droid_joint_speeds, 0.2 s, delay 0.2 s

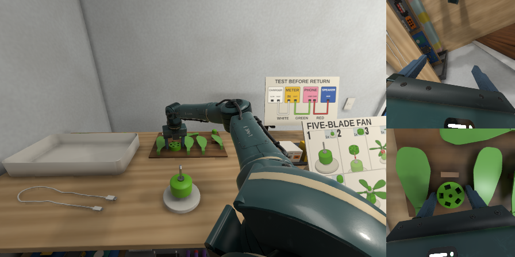R joints 107 60 -123 58 -82 68 36, 544 -578 27, 19 -16 -97, -64 -77 0, 69. L joints 138 29 -119 76 -50 98 -141, 485 191 287, 0 0 -100, 0 100 0, 110. Torso joints 265. Base. Head -55 24. Camera 82 -76 427, 52 -75 -41, -82 -57 0

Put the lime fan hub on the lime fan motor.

[0.01, 0.00, 0.00, 0.00, 0.00, 0.01, 0.00, 0.56, 0.00, 0.00, 0.00, 0.00, 0.00, 0.00, 0.00, 0.00, 0.000, 0.000, 0.000, 0.00, 0.00, 0.00]
